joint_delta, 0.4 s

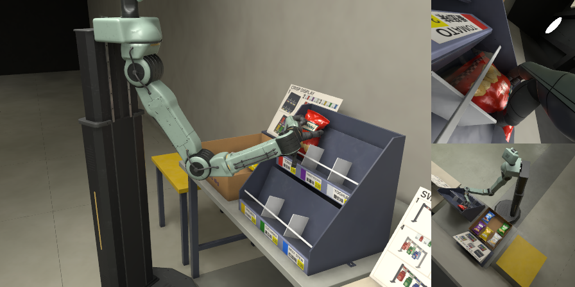R joints -18 27 91 89 -87 -147, 564 423 1090, 38 92 -5, -92 39 9, 72, tips 20 10 148, 30 101 150, 8 102 150, -13 49 78. Torso joints 620. Base. Camera 1146 -1014 1562, -56 76 -33, 81 59 -1

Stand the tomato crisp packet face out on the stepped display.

R501498498482484505497t500502500i500499500m500499500r500500500 B500500500
